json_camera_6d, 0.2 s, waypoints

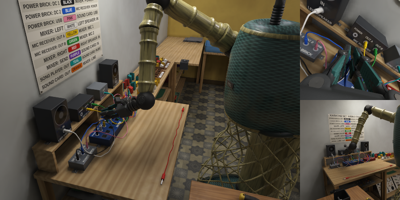R -219 69 1103, -86 29 41, 11 -69 72, 10. Base. Camera 762, 2 -89 -46
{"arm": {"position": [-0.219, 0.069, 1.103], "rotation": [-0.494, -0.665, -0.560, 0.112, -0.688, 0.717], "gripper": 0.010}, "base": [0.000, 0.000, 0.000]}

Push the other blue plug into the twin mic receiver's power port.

{"arm": {"position": [-0.238, 0.068, 1.105], "rotation": [-0.391, -0.830, -0.398, 0.232, -0.507, 0.830], "gripper": 0.005}, "base": [0.000, 0.000, 0.000]}
